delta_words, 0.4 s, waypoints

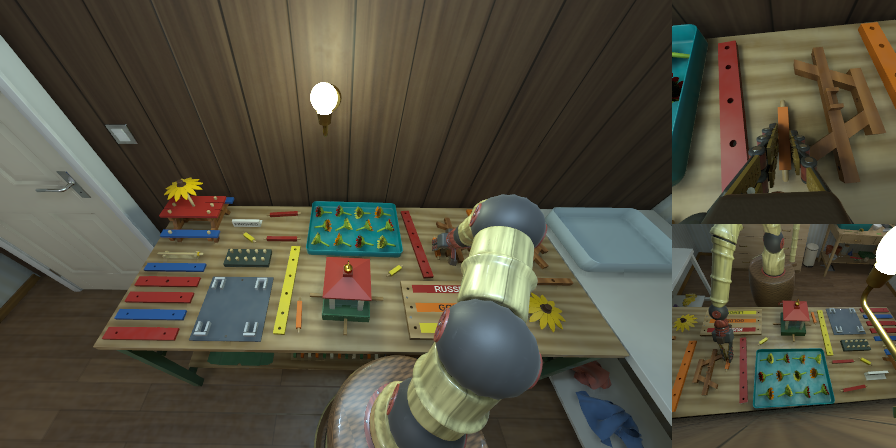R 448 892 672, 5 87 50, 100 0 -9, 17. Base. Camera 924, 0 74 67, 100 0 0

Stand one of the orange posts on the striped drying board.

R left 15 up 58 near 28 tipnear 9 cw 9 tipleft 2 close 10
